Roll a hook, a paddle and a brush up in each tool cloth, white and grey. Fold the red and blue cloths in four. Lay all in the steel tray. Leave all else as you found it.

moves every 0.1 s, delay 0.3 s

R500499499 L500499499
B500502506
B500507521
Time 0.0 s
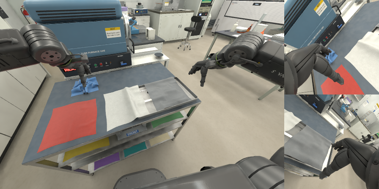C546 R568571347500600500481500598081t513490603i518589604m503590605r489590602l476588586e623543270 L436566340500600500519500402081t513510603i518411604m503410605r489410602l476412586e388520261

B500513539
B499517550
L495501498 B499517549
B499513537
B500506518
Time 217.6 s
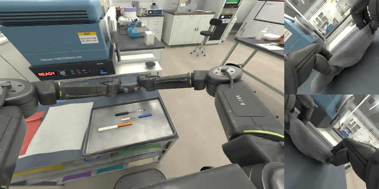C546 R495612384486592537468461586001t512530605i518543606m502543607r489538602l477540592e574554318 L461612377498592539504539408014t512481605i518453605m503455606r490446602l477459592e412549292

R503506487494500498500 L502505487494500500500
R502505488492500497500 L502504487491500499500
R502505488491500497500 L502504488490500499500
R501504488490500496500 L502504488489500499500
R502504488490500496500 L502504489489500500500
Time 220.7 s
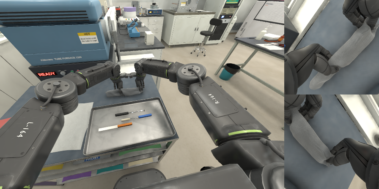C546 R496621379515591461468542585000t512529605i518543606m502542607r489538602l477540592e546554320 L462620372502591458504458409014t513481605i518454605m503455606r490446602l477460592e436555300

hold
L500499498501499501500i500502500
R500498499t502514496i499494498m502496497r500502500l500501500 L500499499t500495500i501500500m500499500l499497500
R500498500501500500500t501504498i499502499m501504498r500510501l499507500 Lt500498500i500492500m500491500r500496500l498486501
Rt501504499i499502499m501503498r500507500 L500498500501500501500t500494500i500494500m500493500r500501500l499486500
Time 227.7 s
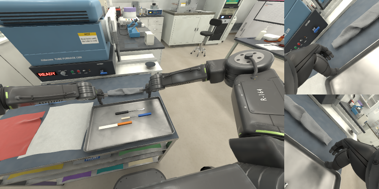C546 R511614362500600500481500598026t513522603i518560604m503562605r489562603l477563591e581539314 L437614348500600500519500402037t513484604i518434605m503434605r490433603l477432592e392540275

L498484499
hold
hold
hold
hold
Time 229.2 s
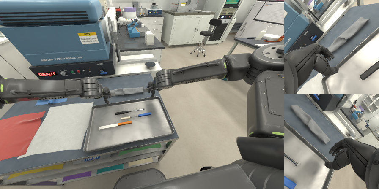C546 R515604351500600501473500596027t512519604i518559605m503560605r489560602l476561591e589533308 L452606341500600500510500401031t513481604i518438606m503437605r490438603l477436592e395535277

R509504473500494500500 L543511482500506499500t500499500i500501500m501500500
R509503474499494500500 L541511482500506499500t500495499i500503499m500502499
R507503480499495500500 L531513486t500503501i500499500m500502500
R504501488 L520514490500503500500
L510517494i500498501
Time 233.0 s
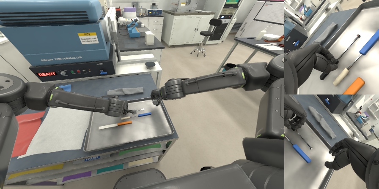C546 R520606337500600500461500592027t512519604i518559605m503560605r489560602l476561591e599536302 L476622332500600500499500400008t513473604i517451605m503453605r489456602l477456592e410544291

L498495499
L497490499
L496485500
L495483500
L495482500
R498500498 L493483500
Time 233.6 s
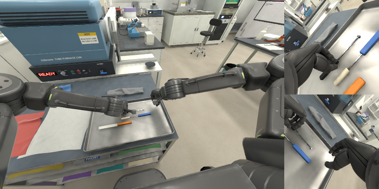C546 R520606337500600500461500592027t512519604i518559605m503560605r489560602l476561591e599536302 L476621332500600500499500400008t513473605i517451606m504453605r489456602l477456592e409543290

R492502495 L486483503
R485504491 L477485506t500485495r501502499e483488486
R480505488 L469485509e480490483
R477506487 L466486510e478490481
R476506486 L464486510e478491480
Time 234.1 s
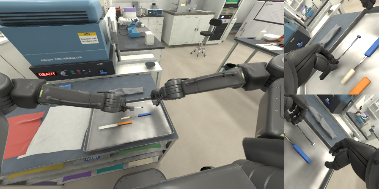C546 R519606337500600500461500592027t512519604i518559605m503560605r489560602l476561591e599536303 L473615332500600500499500400008t513473605i517451606m504453605r489456602l477456592e407540288

R475507486 L464486510
R475506486 L464486510
R475507486 L464486511
R476507486 L464486511
R477506486 L466487510
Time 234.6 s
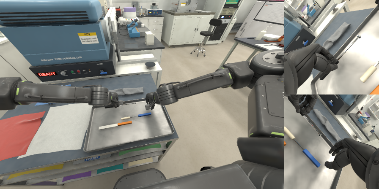C546 R512609333500600500461500592027t512519604i518559605m503560605r489560602l476561591e591536308 L463610336500600500499500400008t513473605i517451606m504453605r490456602l477456592e399536281

R483504490 L475490507
R490502493
hold
L499498500
hold
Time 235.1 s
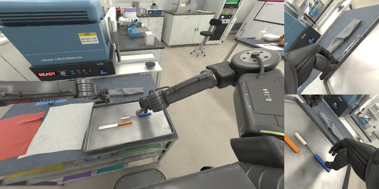C546 R502612328500600500461500592027t512519604i518559605m503560605r489560602l476561591e582538314 L448605340500600500499500400008t513473605i517451606m504453605r490456602l477456592e392534273

hold
R498506498
R495512498
R493518497 Lt499485495
R492519496
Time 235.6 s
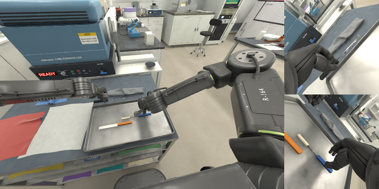C546 R501612327500600500461500592027t512519604i518559605m503560605r489560602l476561591e580539314 L447605341500600500499500400008t513473605i517451606m504453605r490456602l477456592e391534272

R494515496
hold
hold
hold
hold
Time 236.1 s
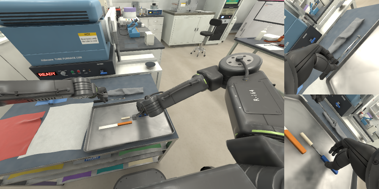C546 R499617326500600500461500592027t512519604i518559605m503560605r489560602l476561591e577543316 L447605341500600500499500400008t513473605i517451606m504453605r490456602l477456592e391534272

hold
R500503500
R501506500
R501510499e496505501
R501511499 Le502498501
hold
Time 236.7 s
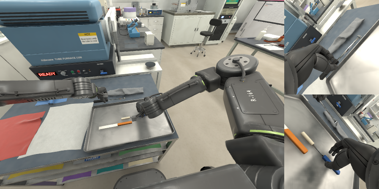C546 R499619326500600500461500592027t512519604i518559605m503560605r489560602l476561591e576544317 L447605341500600500499500400008t513473605i517451606m504453605r490456602l477456592e391534272

R500504499
hold
Rt500502500i500497500m500497500r500498500l500497500
Rt500505500i500495500m500495500r500496500l500494500
Ri500495500m500495500r500496500
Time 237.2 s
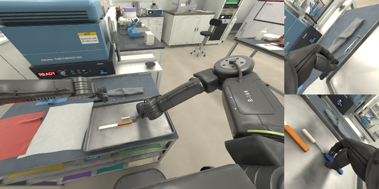C546 R499622326500600500461500592027t512519604i518559605m503560605r489560602l476561591e576545317 L447604341500600500499500400008t513473605i517451606m504453605r490456602l477456592e391533272

Rt500504500i500495500m500495500r500496500l501495500
Rt500504500i500495500m500495500r500496500l501495500
Ri500495500m500494500r500496500l500495500
Rt500504500i500495500m500494500r500496500l500496500
Rt501500500i500499500m500494500r500496500l500496500
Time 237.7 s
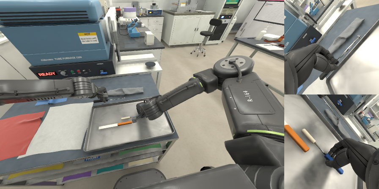C546 R499622326500600500461500592016t512524604i518553605m503553606r489555602l477554591e575545317 L447604341500600500499500400008t513473605i517451606m504453605r490456602l477456592e391533272

Rt500501500i500498500m500498500r500495500l500495500
Rt501507498i500496499m500499499r500492500l500495500
Rt501514496i500493497m500499498
Rt501517495i499492497m501497498
hold
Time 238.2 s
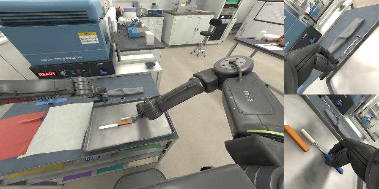C546 R499622326500600500461500592011t513525605i518549606m503547606r489548602l477547592e575545317 L447604341500600500499500400008t513473605i517451606m504453605r490456602l477456592e391533272

Ri499491497m500496498r501497499l500499500
hold
Rt500514495i500490496
hold
hold
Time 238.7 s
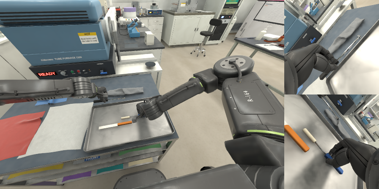C546 R499622326500600500461500592008t513528604i517550606m503547605r489544602l477544592e575545317 L447604341500600500499500400008t513473605i517451606m504453605r490456602l477456592e391533272

R500495500
R500490500
R500486501
R500484501
R500484500
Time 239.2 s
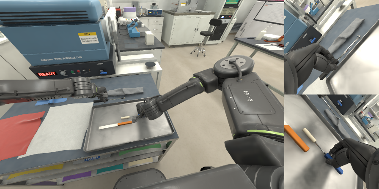C546 R499622326500600500461500592008t513527604i517549605m503547605r490544602l477544592e575545317 L447604341500600500499500400008t513473605i517451606m504453605r490456602l477456592e391533272

R501484502t499515495i500491497m501497499
R504485511
R508485522
R511485531e512490493
R512485536e514487492
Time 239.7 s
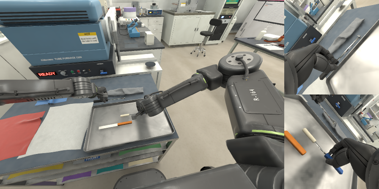C546 R499616327500600500461500592008t513527604i518549605m503547605r490544602l477544592e577542316 L447604341500600500499500400008t513473605i517451606m504453605r490456602l477456592e391533272

R513485537
R513486536
R510489526501500500500 Li500510496m499503499
hold
R503497506
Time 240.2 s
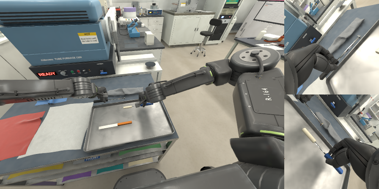C546 R502610339500600500461500592008t513527604i518549605m504547605r490544603l477544592e581537314 L447604341500600500499500400008t513473605i517451606m504453605r490456602l477456592e391533272

hold
hold
Rt498515495r500496498
hold
B498505500
B495513500
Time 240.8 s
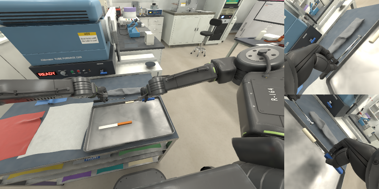C546 R504608345500600500461500592008t513527604i518549605m504547605r490544603l477544592e584536312 L447604341500600500499500400008t513473605i518451606m503453605r490455602l477456592e391533272

B492524500
B488533500
B485542500
B482549500
B480556499
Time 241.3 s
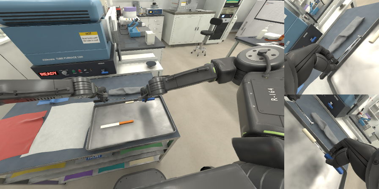C546 R504608344500600500461500592008t513527604i518549605m504547605r489544602l477544592e582536312 L446604341500600500499500400008t513473605i518451606m503453605r490455602l477456592e390533272

B478561499
B477565500
B476567500
B476568500
B476568500
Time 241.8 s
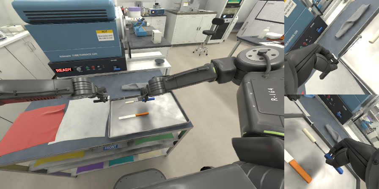C546 R504608344500600500461500592008t513527604i518549605m504547605r489544602l477544592e583536312 L447604341500600500499500400008t513473605i518451606m503453605r490455602l477456592e391533272

B477565500
B478562500
B479556500
B482550500
B485542499
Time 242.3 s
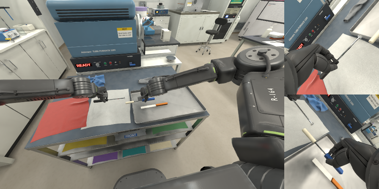C546 R505608345500600500461500592008t513527604i518549605m504547605r489544602l477544592e584536312 L447604341500600500499500400008t513473605i518451606m503453605r490455602l477456592e392533273

R502500500t497515495m500498500r501496498 B488534499
B491525500
B494515500
hold
hold
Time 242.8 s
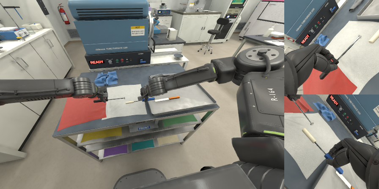C546 R505608345500600501461500592008t513527604i518549605m504547605r489544602l477544592e585536313 L447604341500600500499500400008t513473605i518451606m503453605r490455602l477456592e392533273

hold
hold
hold
hold
hold
